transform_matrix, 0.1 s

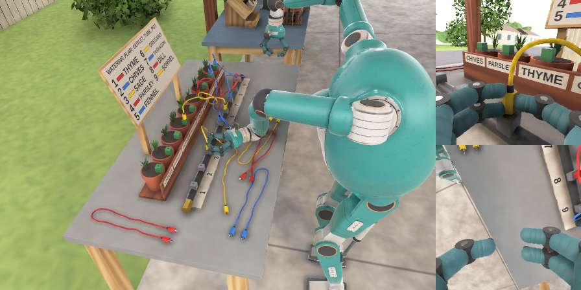R 368 -424 221, 0 2 -100, 94 -35 0, 26, tips 0 -23 130, 12 21 131, -12 21 131. L 565 70 66, 81 59 0, 59 -81 1, 7, tips 0 14 129, 12 -10 131, -12 -10 130. Base. Camera 195 1022 933, 25 -72 -65, -96 -25 -8
right matrix: 0.349 0.937 0.002 0.368 0.937 -0.349 0.016 -0.424 0.016 -0.004 -1.000 0.221; gripper: 0.026; thumb: 0.000 -0.023 0.130; index: 0.012 0.021 0.131; middle: -0.012 0.021 0.131
left matrix: -0.004 0.586 0.810 0.565 0.004 -0.810 0.586 0.070 1.000 0.005 0.001 0.066; gripper: 0.007; thumb: 0.000 0.014 0.129; index: 0.012 -0.010 0.131; middle: -0.012 -0.010 0.130
base: 0.000 0.000 0.000

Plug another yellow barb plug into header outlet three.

right matrix: 0.349 0.937 0.006 0.369 0.937 -0.349 0.016 -0.424 0.017 0.000 -1.000 0.224; middle: -0.012 0.022 0.131
left matrix: -0.003 0.586 0.810 0.564 0.009 -0.810 0.586 0.070 1.000 0.009 -0.003 0.061; gripper: 0.000; thumb: 0.000 -0.001 0.118; index: 0.012 0.006 0.121; middle: -0.012 0.005 0.121
